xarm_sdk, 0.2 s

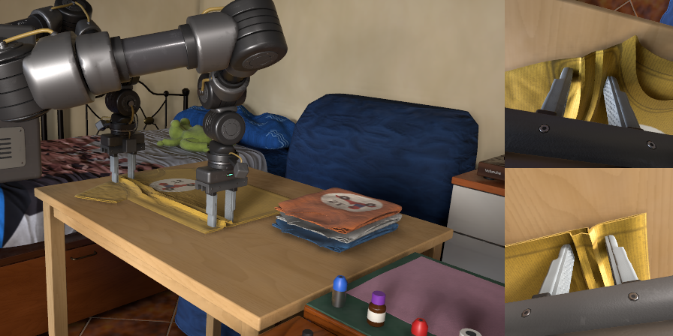R 489 -250 794, 1 0 -100, -100 -4 -1, 38. L 473 167 794, 0 0 -100, 100 4 0, 38. Base. Camera -205 -1117 1193, 65 72 -24, 75 -66 5
right.set_servo_cartesian([489.2, -250.2, 794.4, -179.6, -0.3, -87.8])
right.set_gripper_position(297)
left.set_servo_cartesian([472.9, 166.7, 794.2, 179.9, -0.1, 92.4])
left.set_gripper_position(295)
base.move(0.0, 0.0, 0.0)

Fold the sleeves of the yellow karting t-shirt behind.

right.set_servo_cartesian([489.8, -251.0, 791.2, -179.7, -0.3, -87.9])
right.set_gripper_position(294)
left.set_servo_cartesian([473.5, 167.0, 791.1, 180.0, -0.3, 92.5])
left.set_gripper_position(292)
base.move(-0.1, 0.0, 0.0)
